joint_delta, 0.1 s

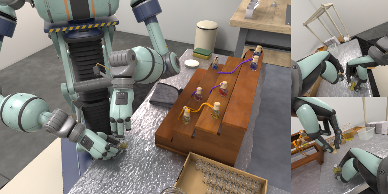R joints 26 30 -56 97 52 -29 49, 486 35 15, -17 77 -62, 98 21 0, 5, tips 15 33 124, 15 61 125, 7 45 63, -10 43 56. L joints 29 15 -42 115 14 -92 31, 505 34 100, 0 0 -100, -95 30 -1, 6, tips 16 -36 125, 24 -54 125, 6 -59 126, -10 -43 56. Torso joints 340. Camera 1019 -45 609, -77 24 -59, 31 95 -1

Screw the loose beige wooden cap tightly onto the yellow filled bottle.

R500499499498500500500495t501514495i502485495m500500500r500499500 L476505490513468500522494t500491497i499502499m499508496r500500500
